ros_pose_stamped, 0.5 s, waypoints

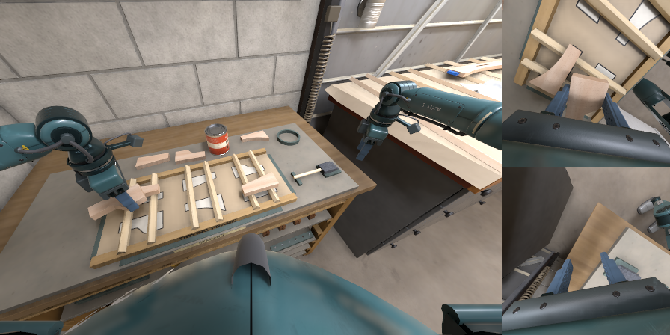R 575 -399 86, 1 0 -100, -90 45 -1, 53. L 356 318 115, 0 0 -100, -76 -65 0, 57. Base. Head 0 46. Camera 110 0 483, 69 0 -72, 0 -100 0
right_pose: {position: {x: 0.5747, y: -0.3991, z: 0.0862}, orientation: {x: -0.526, y: 0.850, z: -0.002, w: 0.003}}
right_gripper: {position: 0.0527}
left_pose: {position: {x: 0.3561, y: 0.3180, z: 0.1154}, orientation: {x: 0.909, y: -0.417, z: -0.001, w: 0.000}}
left_gripper: {position: 0.0569}
base: {forward: 0.0000, left: 0.0000, turn_left: 0.000}
head: {pan: 0.000, tilt: 0.803}

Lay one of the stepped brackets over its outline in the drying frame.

right_pose: {position: {x: 0.5747, y: -0.3992, z: 0.0860}, orientation: {x: -0.527, y: 0.850, z: -0.004, w: 0.003}}
left_pose: {position: {x: 0.3313, y: 0.2893, z: 0.0841}, orientation: {x: 0.822, y: -0.570, z: 0.000, w: 0.001}}
left_gripper: {position: 0.0470}
base: {forward: -0.0002, left: -0.0005, turn_left: -0.001}
head: {pan: 0.001, tilt: 0.801}
